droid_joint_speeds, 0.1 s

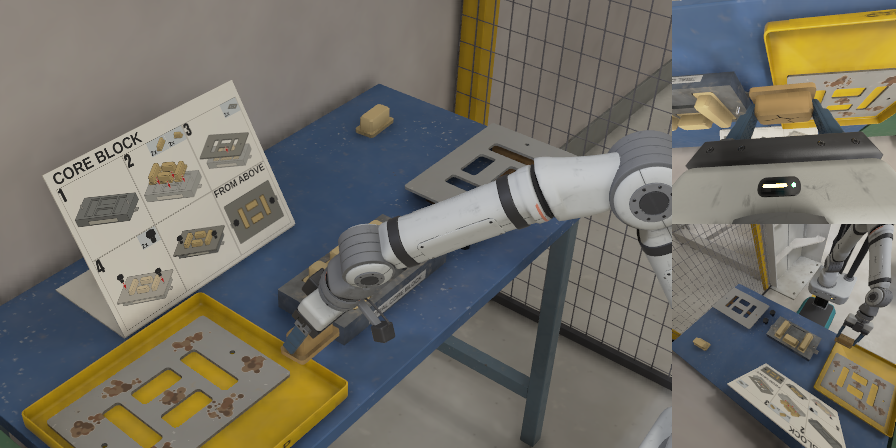R joints -31 22 97 -24 39 49, 620 264 119, 47 -2 -88, 4 100 0, 75. Torso joints 357. Base. Camera -79 1100 1124, 49 -64 -59, -79 -61 -1

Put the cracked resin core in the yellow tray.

[-0.34, 0.21, -0.07, -0.39, -0.06, 0.76, 0.40, 0.000, 0.000, 0.000, 0.00]
